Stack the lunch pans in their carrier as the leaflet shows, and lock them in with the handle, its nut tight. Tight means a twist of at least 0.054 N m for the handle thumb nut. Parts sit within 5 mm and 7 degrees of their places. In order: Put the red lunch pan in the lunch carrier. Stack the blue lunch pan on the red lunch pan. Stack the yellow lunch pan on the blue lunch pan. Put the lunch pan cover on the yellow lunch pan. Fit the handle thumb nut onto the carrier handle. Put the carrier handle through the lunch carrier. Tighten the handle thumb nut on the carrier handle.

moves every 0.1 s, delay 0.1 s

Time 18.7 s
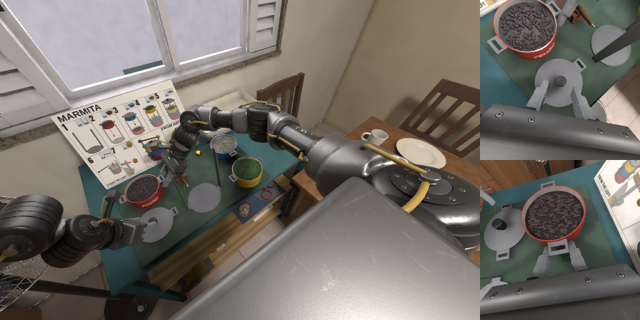C549 R426646347447573458438500579032e521580357 L429638305512587548597500477045e368583242

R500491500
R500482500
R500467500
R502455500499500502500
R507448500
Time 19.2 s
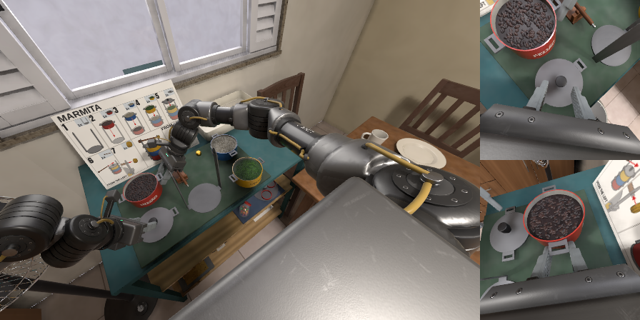C549 R427637347447574458438500578033e523575359 L429638305512587548597500477045e369583242

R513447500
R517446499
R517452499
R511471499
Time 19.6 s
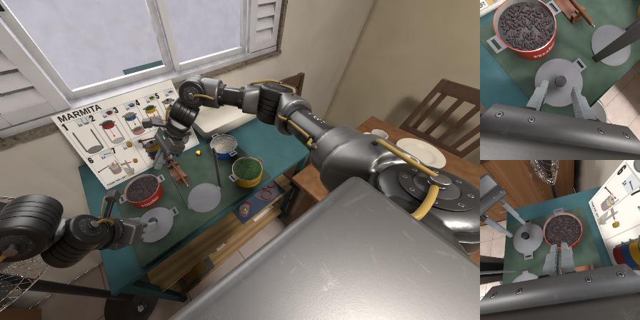C549 R431615347446573458439499579000e531564364 L429638305512587548597500477045e368583242

hold
hold
hold
R501512504500500500540
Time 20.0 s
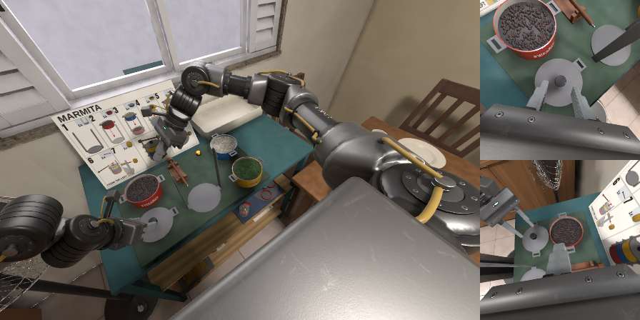C549 R433611347446573458438500579000e531563364 L429638305512587548597500477045e368583242

R503525508
R504540512
R503547514
R499546510
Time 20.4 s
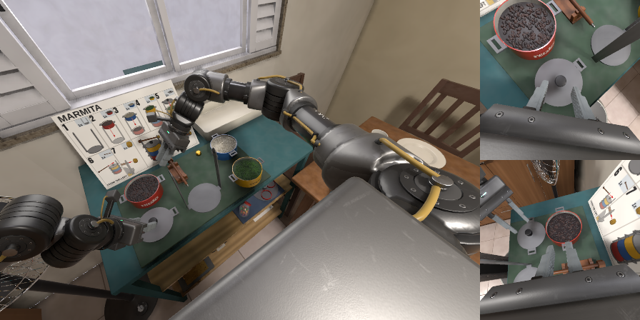C549 R434622351446573458438500579037e531570363 L429638305512587548597500477045e368583243

R494540504
R490531497
R489523493
R493513495
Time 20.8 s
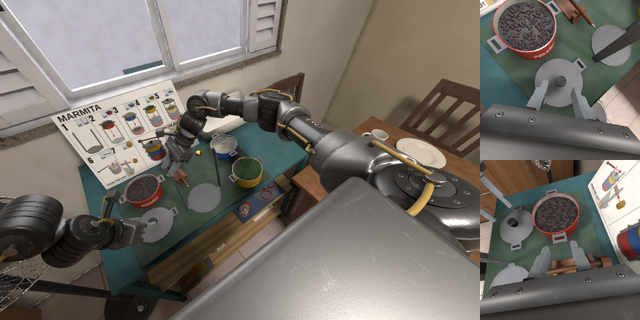C549 R432637352446573458438500579040e526576360 L429638305512587548597500477045e368583243

hold
hold
hold
hold
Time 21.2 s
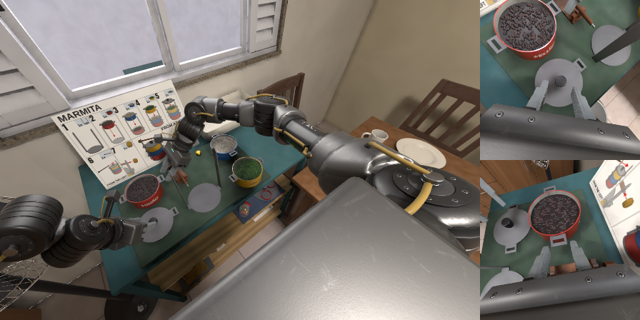C549 R430640351446573458438500579040e526577360 L429638305512587548597500477045e368583242

hold
hold
R497505497
R493510494499500499500
R492512492
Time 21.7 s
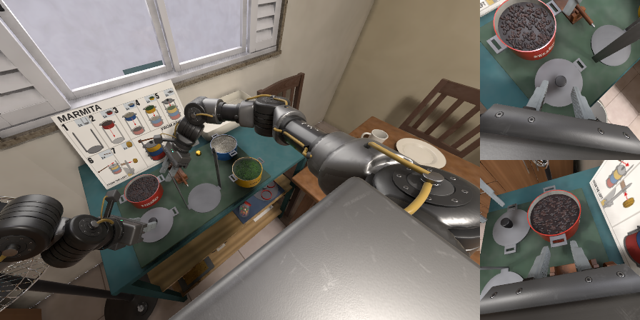C549 R429642350446573458438500579040e524577359 L429638305512587548597500477045e368583242

R492510493
R494509494
R494507495
R496505497
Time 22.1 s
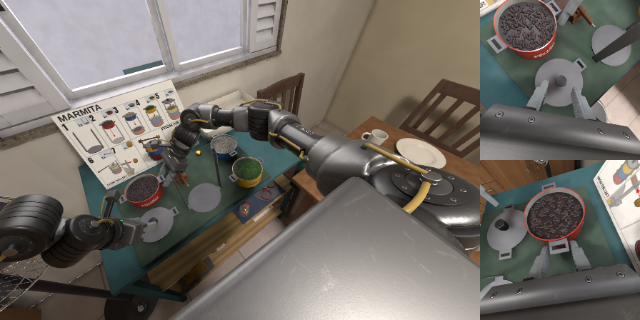C549 R426645347447573457438501579040e521579357 L429638305512587548597500477045e368583243

hold
hold
R500500500500500500460
hold
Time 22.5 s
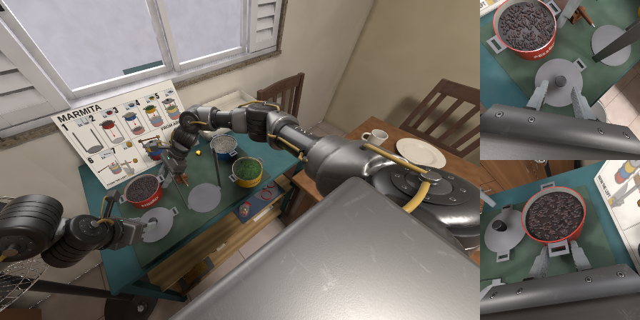C549 R426646347447573457438501579040e520580357 L429638305512587548597500477045e368583242

hold
hold
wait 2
R500492499
R500484499
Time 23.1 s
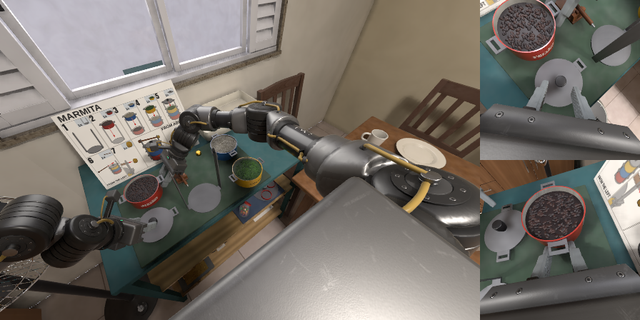C549 R426646347447574458438501579032e521579357 L429638305512587548597500477045e368583242

R499471500500500501500
R501462500
R504453500
R508447500
